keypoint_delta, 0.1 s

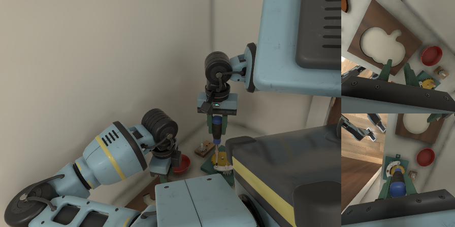R 98 496 627, 0 100 0, -97 0 26, 29. L -64 578 518, 0 100 9, 29 -9 95, 33. Base. Camera 695, -5 56 83, 100 9 0

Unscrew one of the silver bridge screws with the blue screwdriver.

R501500498466500500531500503 L500500500 B500500500
